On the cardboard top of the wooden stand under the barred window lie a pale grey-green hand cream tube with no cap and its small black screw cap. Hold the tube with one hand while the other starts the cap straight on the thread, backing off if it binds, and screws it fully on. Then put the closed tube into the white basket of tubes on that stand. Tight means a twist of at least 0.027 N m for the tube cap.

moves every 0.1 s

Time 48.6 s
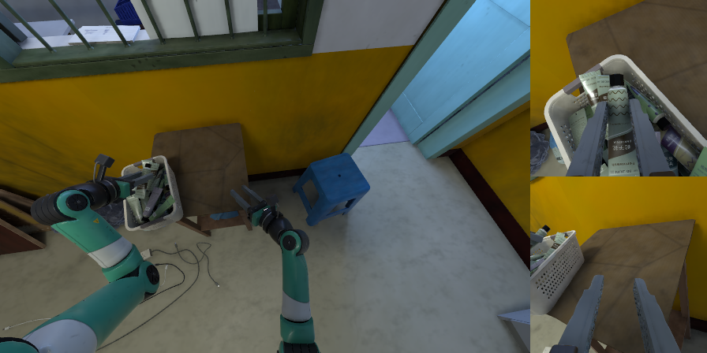C564 R478638311434530569574540554034e519621208 L402634323501575566598511486024e422627243

L500508500
L500508500
L500508500
L500508500
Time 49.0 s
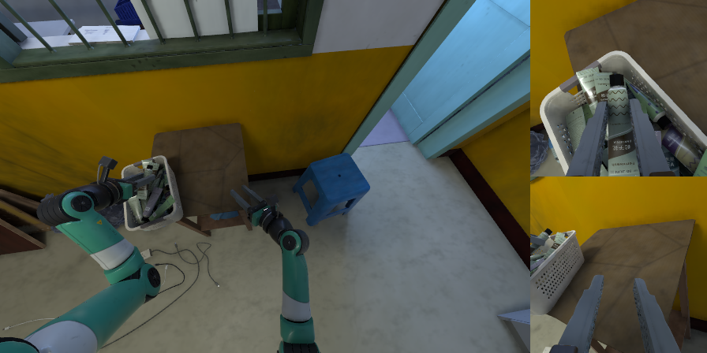C564 R478638311434530569574540554034e519621208 L402636323501575566598511486024e422628242

L500508500
L500508500
L500508500
L500508500
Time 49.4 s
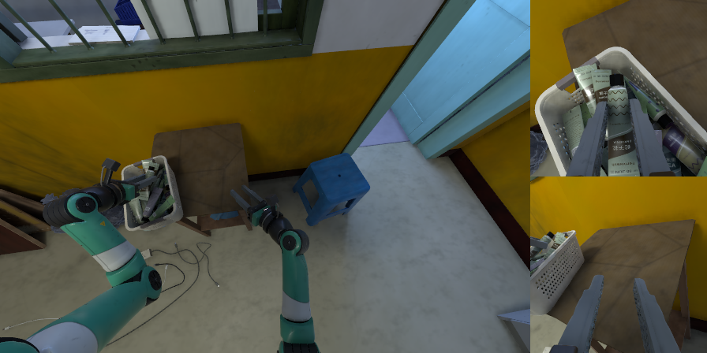C564 R478638311434530569574540554034e519621208 L402639323501575566598511486024e423629240

L500508500
L500508500
L499508500
L499507500
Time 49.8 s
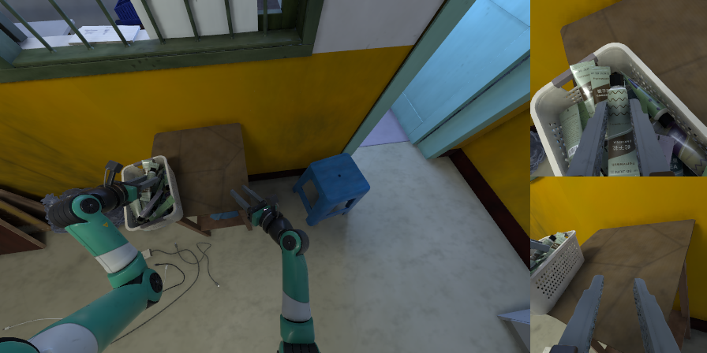C564 R478638311434530569574540554034e519621208 L402641323501575566598511486024e424629239

L500506500
L500505500
L500505500
L500505500
